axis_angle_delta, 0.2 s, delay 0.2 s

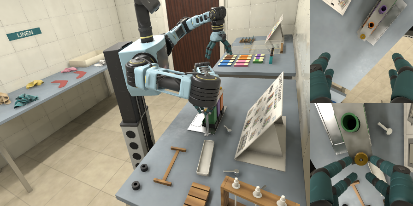R 304 -35 151, 0 0 -100, 88 -47 0, 32, tips 17 -24 130, 19 24 131, -19 16 129, -19 -16 129. L 378 279 347, 0 0 -100, -93 -36 0, 112, tips 19 66 131, 19 -67 131, -19 -66 131, -19 66 131. Base. Camera 364 -918 686, -30 84 -46, 95 25 -17

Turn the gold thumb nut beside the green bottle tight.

right position: -0.1 -0.1 0.0; rotation: 1.00 0.01 -0.06 0.1; gripper: 3.3; thumb: 0.1 0.0 0.1; index: 0.0 0.1 0.0; middle: 0.0 0.8 0.2; ring: 0.0 -0.8 0.2
left position: 0.0 -0.1 0.0; rotation: 0.73 -0.69 0.02 0.1; gripper: 11.1; thumb: 0.0 0.0 0.0; index: 0.0 0.0 0.0; middle: 0.0 0.0 0.0; ring: 0.0 -0.1 0.0
base: 0.0 0.0 0.0
